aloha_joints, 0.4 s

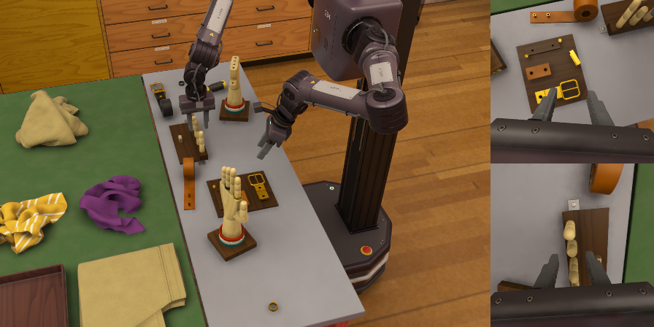R joints 103 1 -128 71 -57 23 73, 546 -15 101, 0 0 -100, 100 1 0, 41. L joints 103 74 -119 139 -56 -27 -52, 392 206 144, 41 -14 -90, -33 -95 0, 46. Torso joints 739. Camera 809 1482 1295, -20 -71 -67, -96 27 1
[1.792, 1.283, -2.069, 2.432, -0.980, -0.477, -0.907, 0.42, 1.792, 0.015, -2.234, 1.242, -0.998, 0.410, 1.268, 0.38, 0.739]

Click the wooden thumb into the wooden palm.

[1.792, 1.284, -2.069, 2.432, -0.980, -0.477, -0.908, 0.42, 1.781, 0.017, -2.236, 1.242, -0.991, 0.396, 1.270, 0.38, 0.739]
